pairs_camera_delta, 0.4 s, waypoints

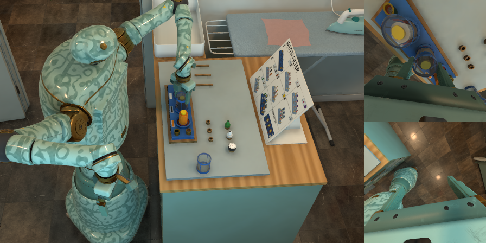R -220 235 1354, -3 65 76, -28 73 -63, 110. L -1 -109 1954, -4 64 76, 71 56 -43, 56. Base. Camera 2427, 3 -64 -77

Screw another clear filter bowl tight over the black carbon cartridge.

R: position x=+0 y=+1 z=+0 | L: position x=+0 y=+0 z=+0 rotation rx=-0.7 ry=+15.7 rz=+18.8 grip=-3 | base forward=+0 left=+0 turn_left=+0.0
